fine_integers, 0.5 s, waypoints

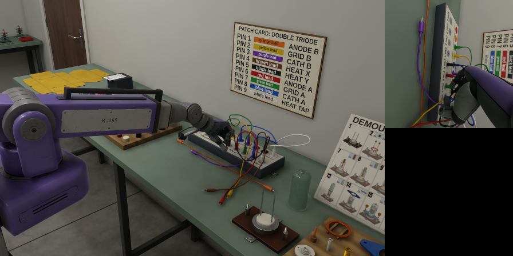R 665 -206 87, 20 -65 -73, 92 39 -9, 8, tips 18 29 104, 18 67 105, 7 36 86, -8 32 78, -18 32 70. Base. Camera -299 -803 708, 70 56 -43, 63 -78 1
66473,-20627,8717,13407,21046,-6368,758,1764,2896,10395,1765,6688,10486,669,3622,8614,-850,3151,7841,-1798,3215,7020,0,0,0

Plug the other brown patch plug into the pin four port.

56504,-27381,7217,15705,27643,-2567,764,1759,2861,10372,1733,6708,10472,665,3638,8638,-837,3116,7720,-1782,3203,7046,0,3,0
